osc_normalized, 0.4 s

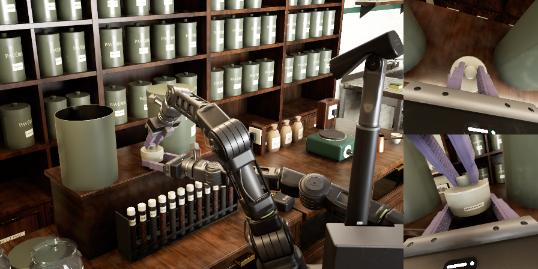R 480 598 283, 47 88 0, 88 -47 0, 78. L 482 600 342, 43 44 -79, 71 -70 0, 27. Camera -1006 340 907, 94 5 -33, 5 -100 0

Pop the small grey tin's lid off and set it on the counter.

[0.000, 0.000, 0.000, 0.000, 0.000, 0.000, -0.24, 0.000, 0.004, 0.145, 0.000, 0.000, 0.000, 1.00]
